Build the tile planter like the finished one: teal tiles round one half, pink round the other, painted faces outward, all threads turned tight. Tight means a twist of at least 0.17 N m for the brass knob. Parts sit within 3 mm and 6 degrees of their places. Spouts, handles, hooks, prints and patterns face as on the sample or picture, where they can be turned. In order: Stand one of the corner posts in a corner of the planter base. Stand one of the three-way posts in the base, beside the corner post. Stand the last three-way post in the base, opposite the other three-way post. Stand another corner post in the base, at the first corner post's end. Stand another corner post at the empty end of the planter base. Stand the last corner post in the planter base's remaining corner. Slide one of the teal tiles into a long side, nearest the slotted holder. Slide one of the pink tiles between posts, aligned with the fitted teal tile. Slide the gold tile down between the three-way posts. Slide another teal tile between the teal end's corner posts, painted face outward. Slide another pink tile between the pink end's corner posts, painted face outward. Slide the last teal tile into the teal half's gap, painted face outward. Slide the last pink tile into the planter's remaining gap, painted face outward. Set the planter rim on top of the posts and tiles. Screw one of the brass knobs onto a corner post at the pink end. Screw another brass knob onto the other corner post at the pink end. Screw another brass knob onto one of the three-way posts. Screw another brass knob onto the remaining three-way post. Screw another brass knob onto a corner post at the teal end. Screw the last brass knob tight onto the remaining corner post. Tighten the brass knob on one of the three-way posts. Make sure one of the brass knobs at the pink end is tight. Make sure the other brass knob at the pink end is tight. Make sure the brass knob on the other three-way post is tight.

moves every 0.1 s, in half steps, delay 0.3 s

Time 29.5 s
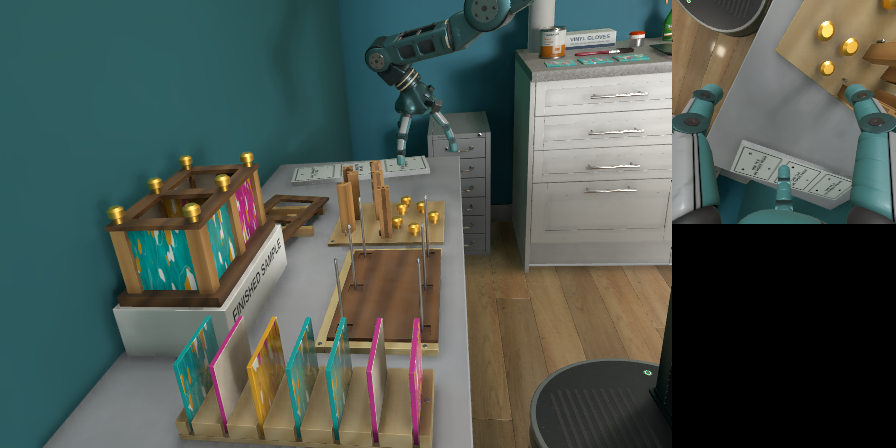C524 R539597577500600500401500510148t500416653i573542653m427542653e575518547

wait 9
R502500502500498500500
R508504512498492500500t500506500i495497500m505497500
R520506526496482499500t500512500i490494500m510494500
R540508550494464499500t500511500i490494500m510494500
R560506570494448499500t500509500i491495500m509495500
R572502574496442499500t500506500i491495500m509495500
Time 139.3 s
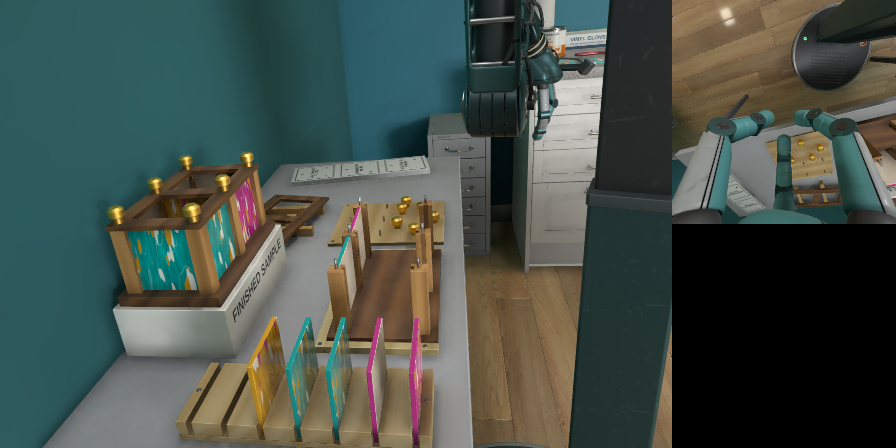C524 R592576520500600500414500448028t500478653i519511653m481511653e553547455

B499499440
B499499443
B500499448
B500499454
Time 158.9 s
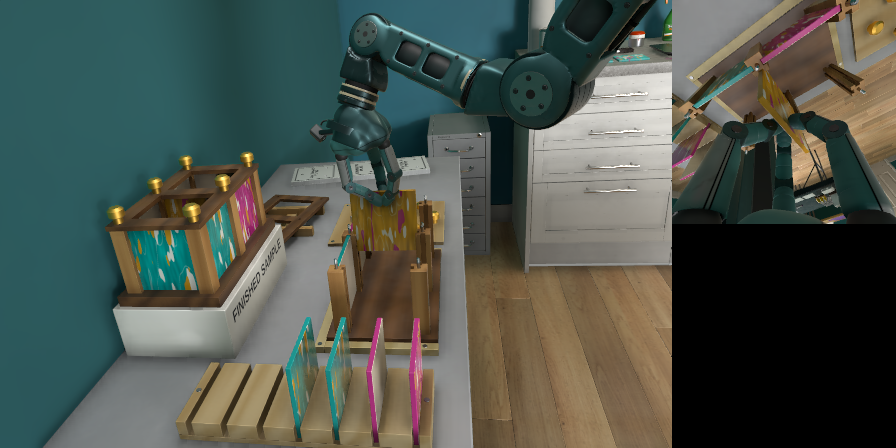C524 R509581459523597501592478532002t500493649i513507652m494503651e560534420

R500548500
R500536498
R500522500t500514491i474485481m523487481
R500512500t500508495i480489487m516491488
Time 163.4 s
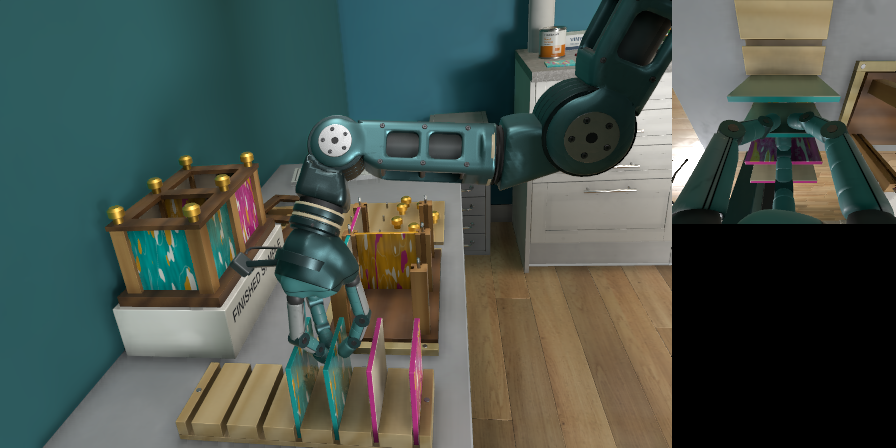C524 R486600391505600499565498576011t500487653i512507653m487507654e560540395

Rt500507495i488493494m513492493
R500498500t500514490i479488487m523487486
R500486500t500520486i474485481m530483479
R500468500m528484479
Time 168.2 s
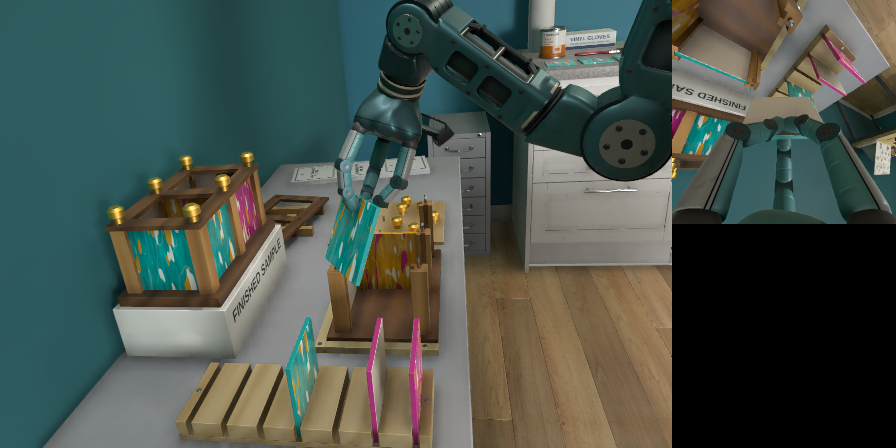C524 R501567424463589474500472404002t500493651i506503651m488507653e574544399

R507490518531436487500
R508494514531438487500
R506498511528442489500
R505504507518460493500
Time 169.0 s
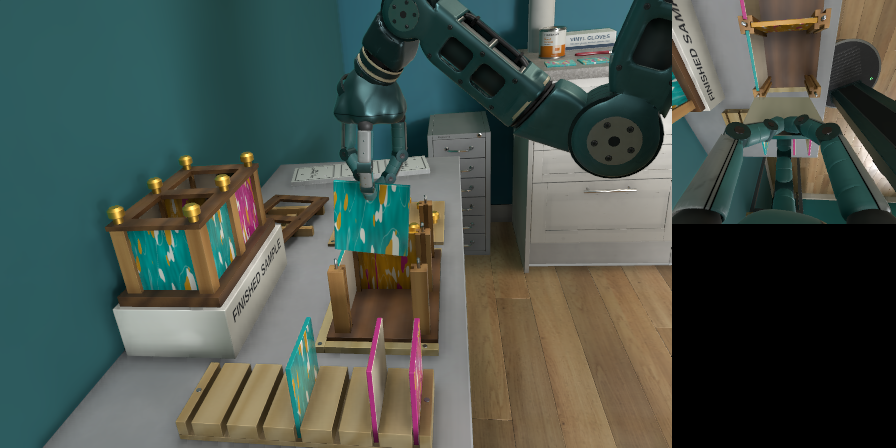C524 R504564432493600495574502433002t500493651i506503651m488507653e572543399

R500498500
hold
hold
hold
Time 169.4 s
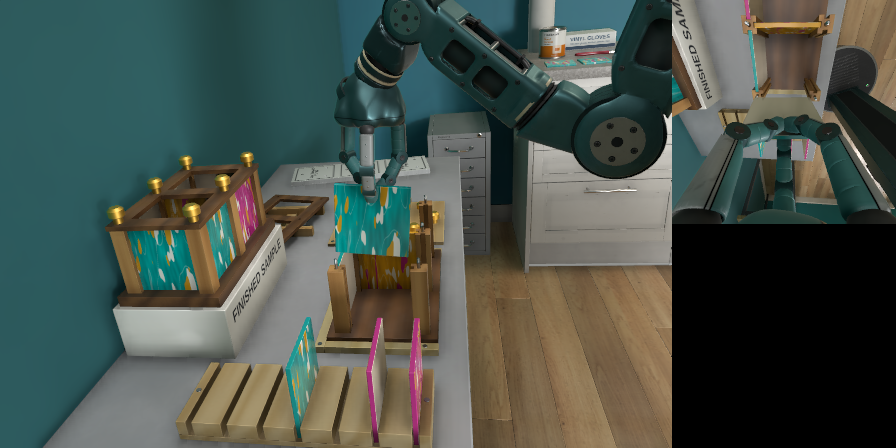C524 R504565432494600496576502435002t500493651i506503651m488507653e572544399

hold
R502500500
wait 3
R500500498500500498500
R500506498
R500510498498498498500
R500512500498498498500
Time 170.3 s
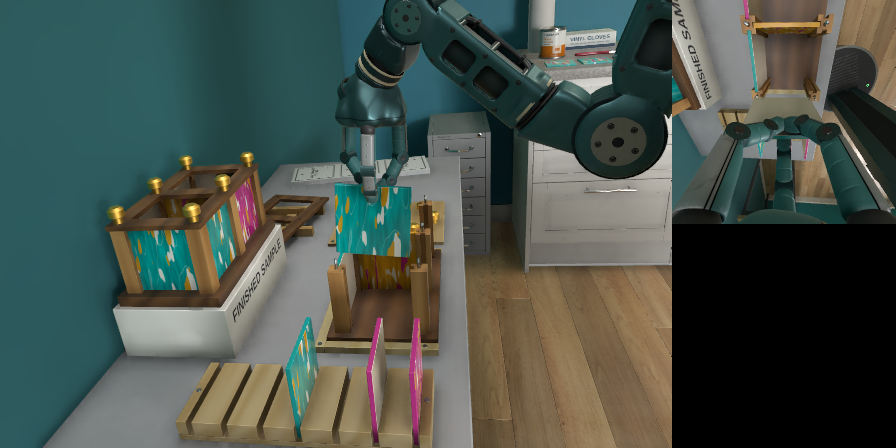C524 R505565432494600496576502435002t500493651i506503651m488507653e572544399

R500510500498498498500
R498510500498498498500
R498510498498498498500
R500510500
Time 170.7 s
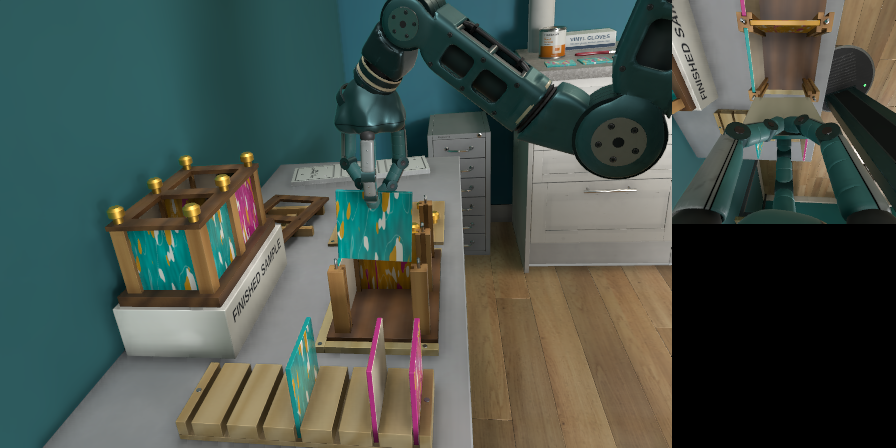C524 R505568431496600495576500436002t500493651i506503651m488507653e572544399

R500508500
R502506500
R502504498
hold
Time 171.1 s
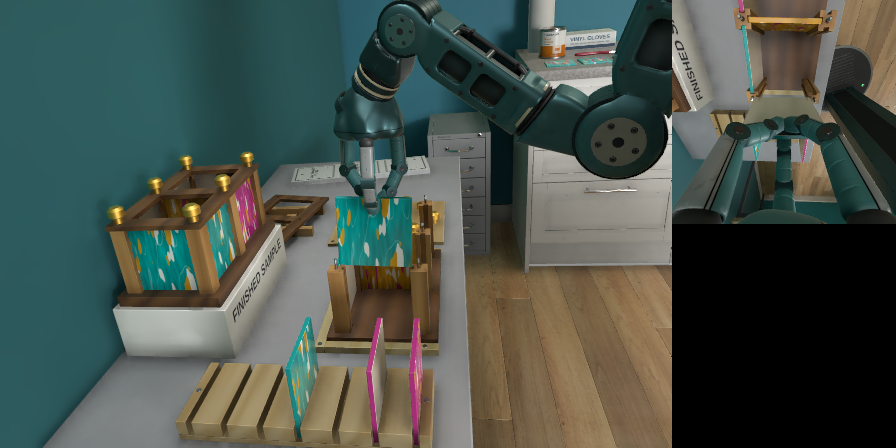C524 R505570431497600495577499436002t500493651i506503651m488507653e572544399

R502502498
R504500499
R504500499
R504504501
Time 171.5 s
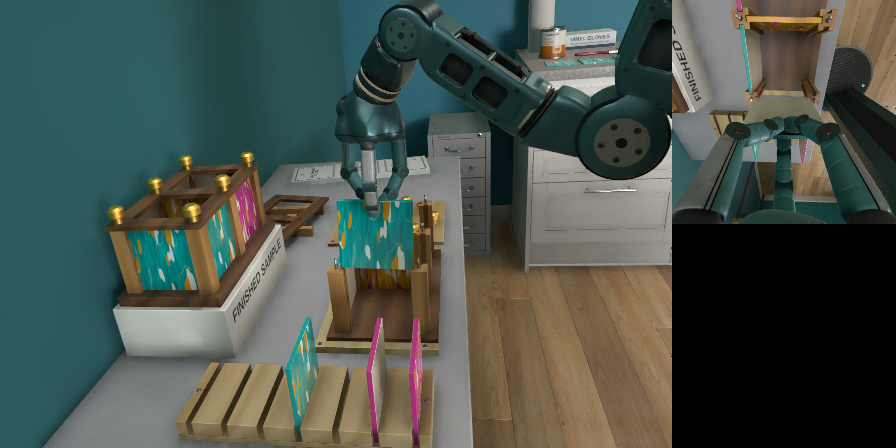C524 R505571431497600495577499436002t500493651i506503651m488507653e573544399

R502508500500500498500
R500508500
R498506500500500498500
R498504500
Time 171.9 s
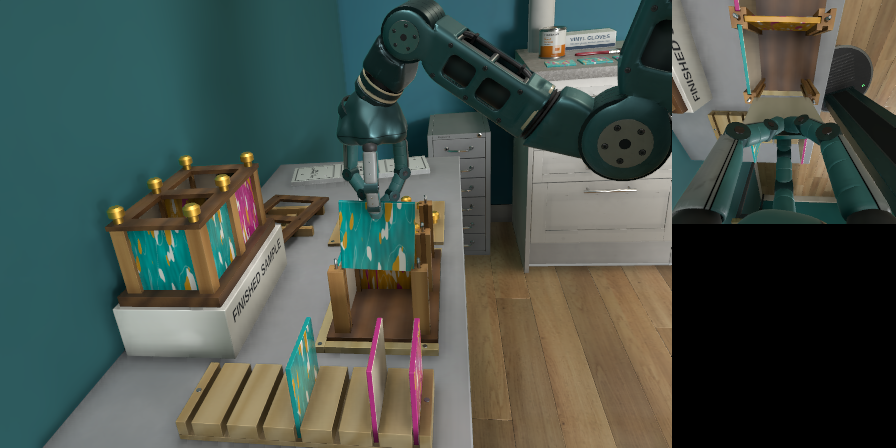C524 R506572431497600495577499436002t500493651i506503651m488507653e574544399

hold
hold
R500500500498500498500
R498504502499500496500
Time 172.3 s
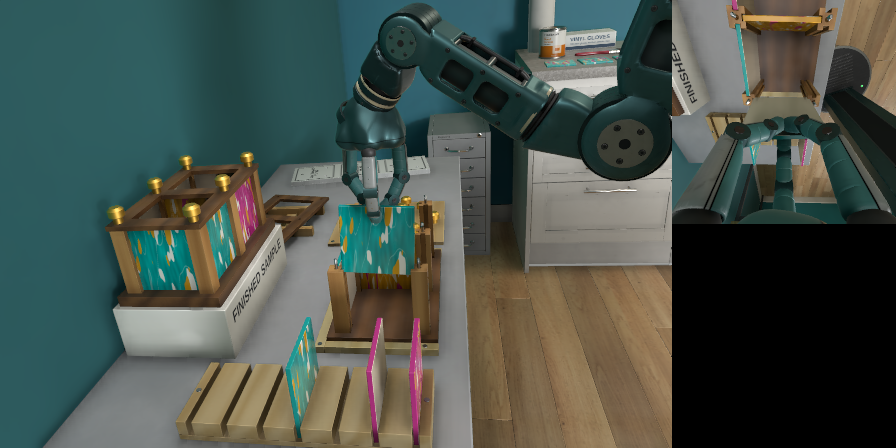C524 R505573431498600495577498436002t500493651i506503651m488507653e574544398

R494510501499500496500
R494520501499500496500
R494528501499500496500
R496542501
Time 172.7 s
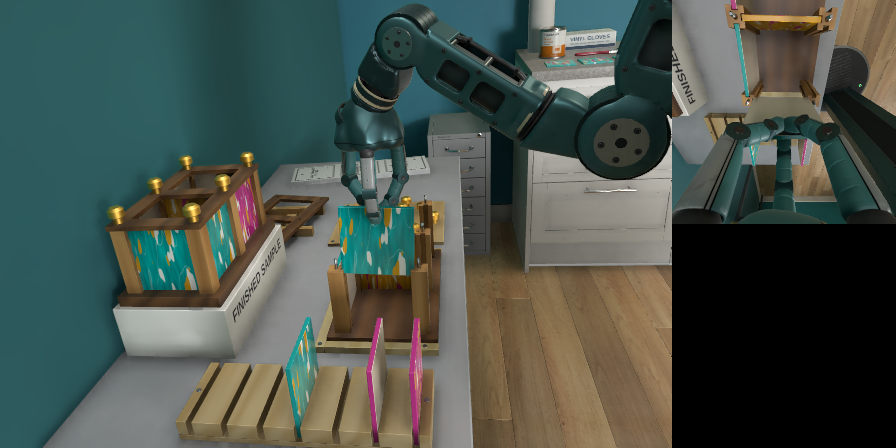C524 R505574431500600494577496436002t500493651i506503651m488507653e573544399

R500554500
R502562500
R502562500
R500556500
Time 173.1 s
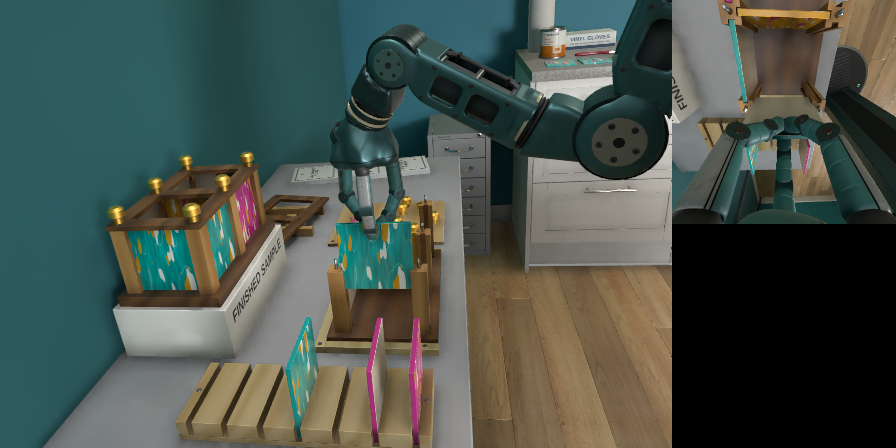C524 R504581431503600493577494437002t500493651i506503651m488507653e572544399

R500548500
R500536500
R500524500
R500514500t500511492i485491488m521488486
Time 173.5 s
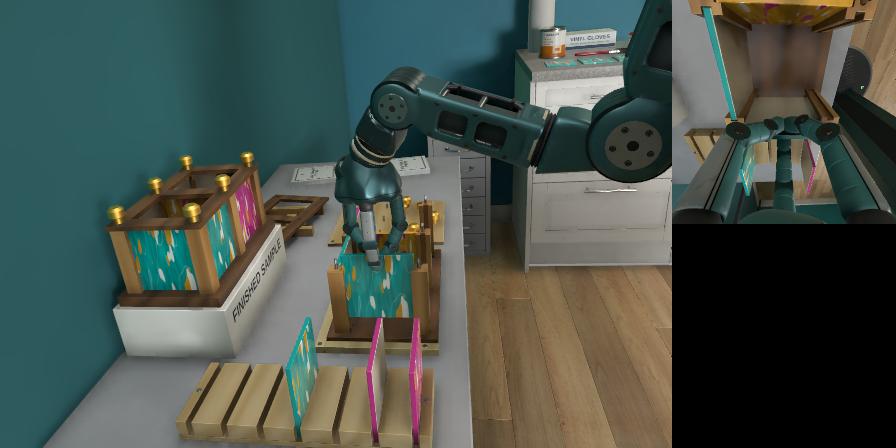C524 R504593431503600493577494436002t500493651i506503651m488507653e575544398

R502506500t500497498i500500497m507496495
R500502500t500488501i510506501m496502499
Rt500487502i512507503m495503500
Rt500487502i513507503m495503500
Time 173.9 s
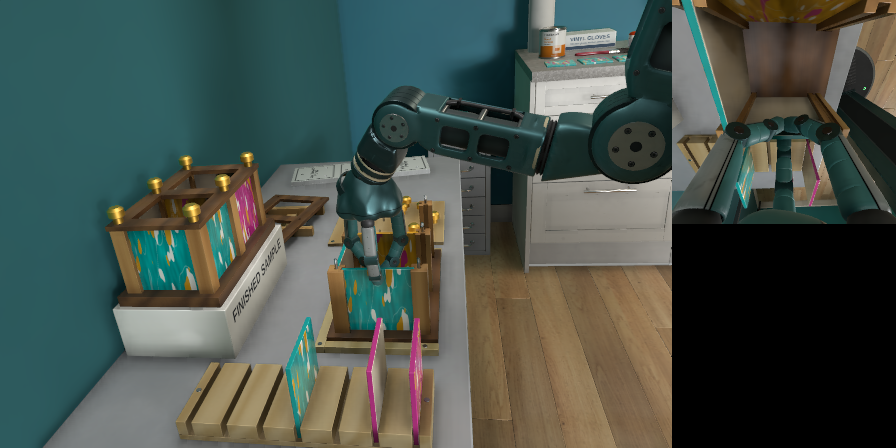C524 R504598431502600494577494436002t500493651i506503650m487507653e576545397

Rt500495501i507504502
R502498500t500499500i502501500m499501500
R502488500t500502500i499499500
R501474496
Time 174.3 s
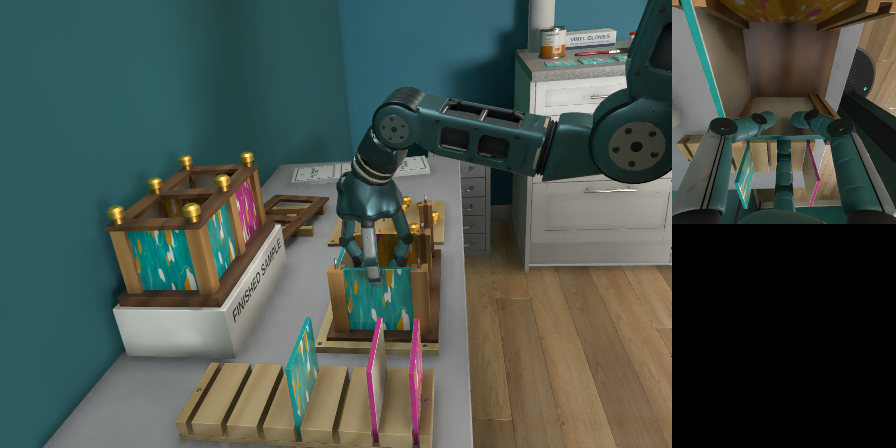C524 R504598431502600494577494436025t500478652i518510652m483510652e576545397

R498454487502496500500
R499444473504490501500t500498500i501501500m499501500
R496456442504480503500
R494474411503470505500
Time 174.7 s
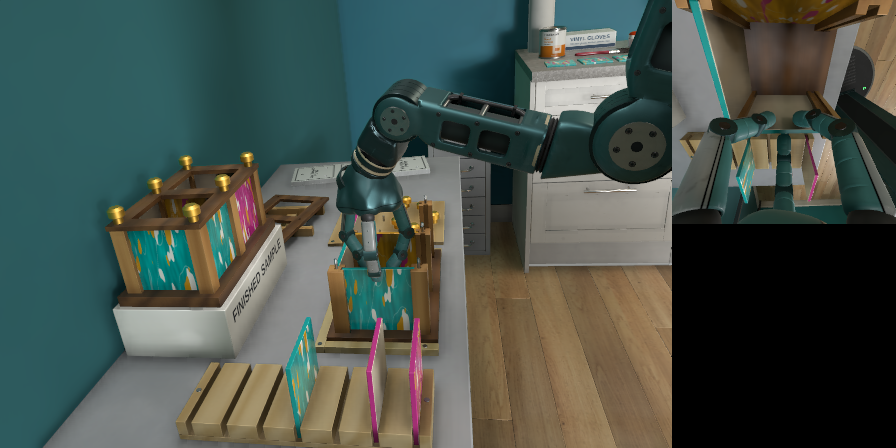C524 R504595431502600494577494437025t500480652i518510653m482510652e576545397

R495490395503466505500
R495498393503468505500
R495506393503468505500
R494510397503468507500
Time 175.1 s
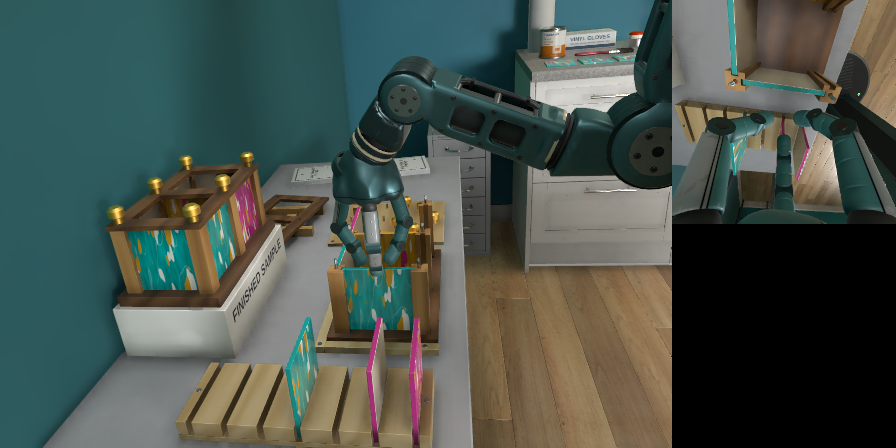C524 R503587418501600497586498450028t500478652i519511653m481511652e579545394

R496518410503470505500
R495522426503474505500
R498524455502482502500
R499522482
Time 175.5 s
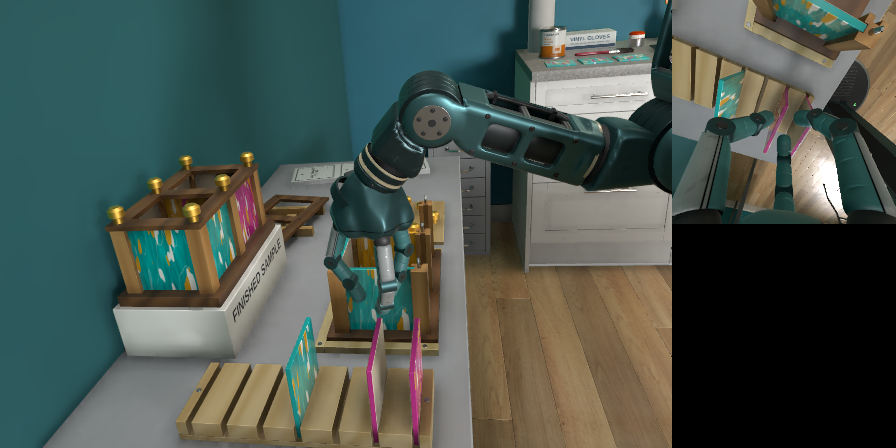C524 R502588396497600500596503471028t500478652i519511653m481511652e584546390

R500514498
hold
hold
hold
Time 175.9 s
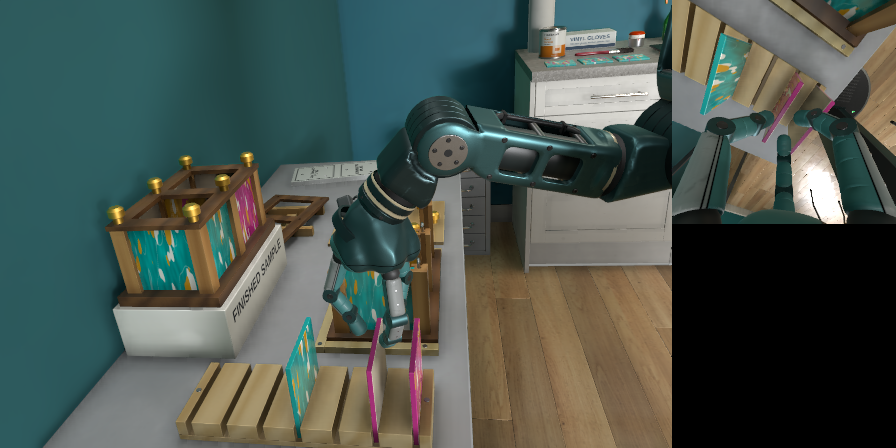C524 R501593388496600502598504481028t500478652i519511653m481511652e586546389

hold
R500506500
R500514500t500502500i497498500m502499500
R500526500498500500500t500505500i495497500m504498500
R498532500
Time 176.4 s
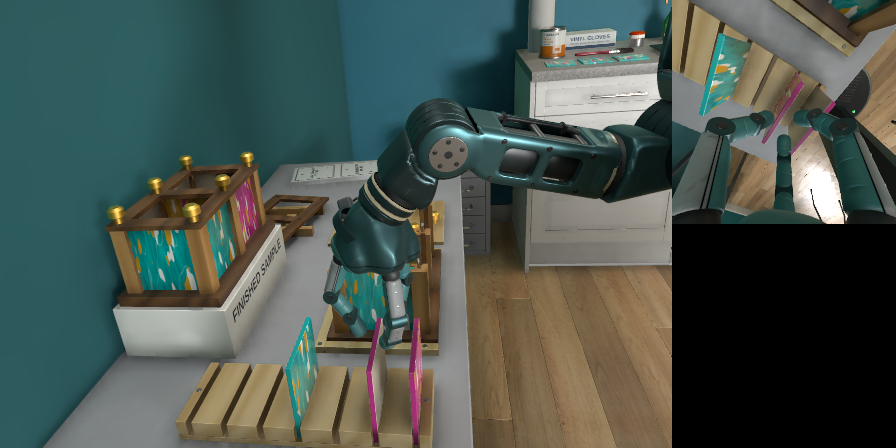C524 R501593388496600501598504481028t500478652i519511653m481511652e586546389

R500528500t500505500i495497500m504498500
R500520500t500505500i495497500m504498500
R500510500t500505500i495497500m504498500
Rt500505500i495497500m504498500
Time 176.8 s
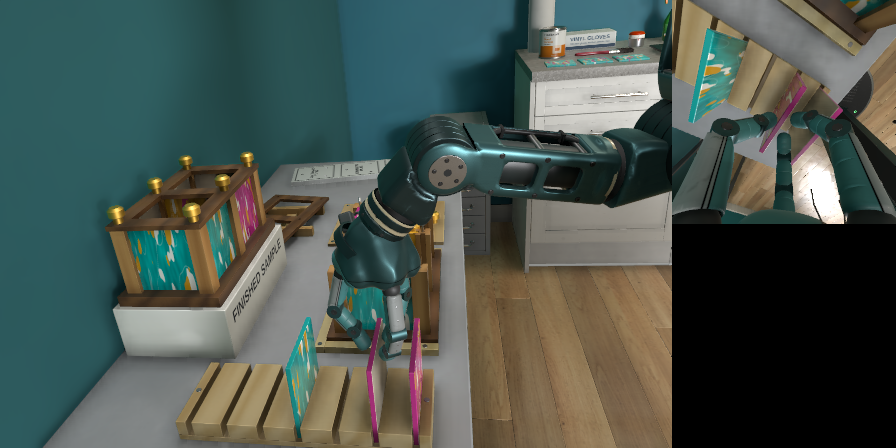C524 R501598388496600500598504481019t500482652i515509653m484509652e586546389

Rt500499500i499500499m504498500
Ri500500499m505497500
hold
Rm505497500
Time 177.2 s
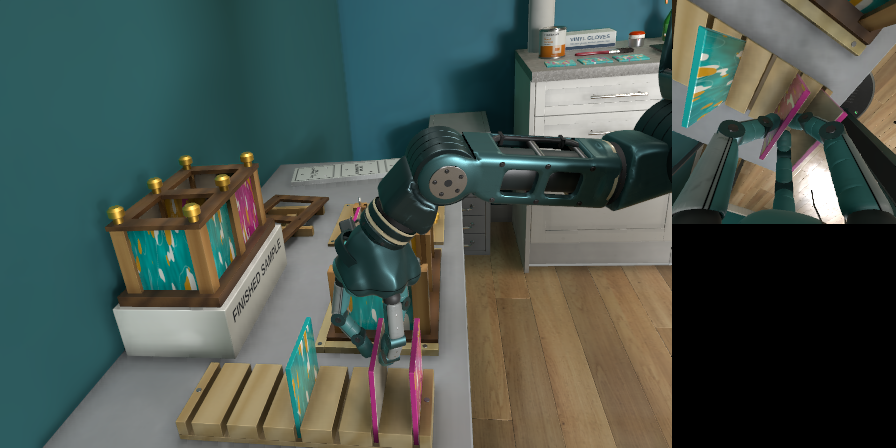C524 R501600388496600500598504481011t500486653i511506654m488507653e587546389

Rm506497499
Rt500505498i494497497m507496496
Rt500514494i485491491m516491489
Rt500521489i477487484m523487481
